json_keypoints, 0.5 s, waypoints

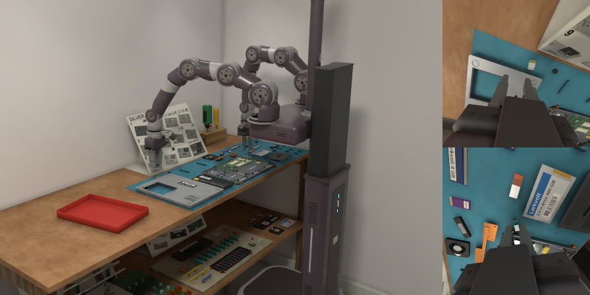R 397 -193 46, -1 0 -100, -89 -46 1, 17. L 520 352 91, 1 0 -100, 15 -99 0, 34. Base. Camera -928 1764 785, 58 -76 -30, -80 -61 0
{"right": {"points": [398.4, -193.0, 166.2, 414.0, -184.9, 46.1, 381.0, -201.8, 46.4]}, "left": {"points": [518.6, 351.9, 211.1, 524.3, 325.8, 91.0, 516.0, 379.0, 91.2]}, "base": [0.0, 0.0, 0.000]}

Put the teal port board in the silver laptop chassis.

{"right": {"points": [398.1, -193.0, 136.2, 413.9, -184.9, 16.1, 381.0, -201.8, 16.3]}, "left": {"points": [519.2, 351.2, 211.8, 524.8, 325.1, 91.7, 516.5, 378.3, 91.9]}, "base": [0.3, -0.2, 0.001]}
